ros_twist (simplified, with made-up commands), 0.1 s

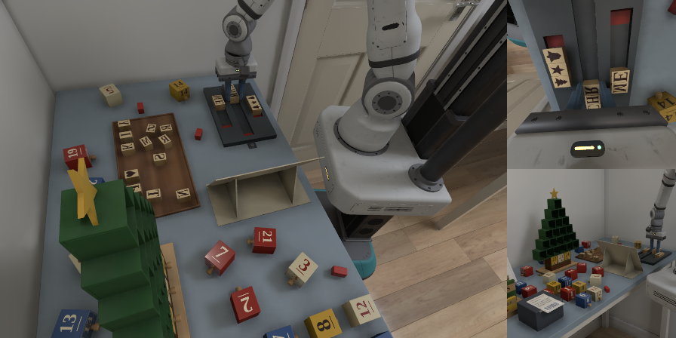R 432 -151 33, 0 0 -100, 96 29 0, 29. Base. Camera 463 564 601, -11 -60 -79, -99 4 11

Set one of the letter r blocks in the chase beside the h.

twist: {linear: {x: 0.000, y: 0.000, z: 0.000}, angular: {x: 0.00, y: 0.00, z: 0.00}}
gripper: {position: 0.000}
cmd_vel: {linear: {x: 0.000, y: 0.000}, angular: {z: 0.00}}
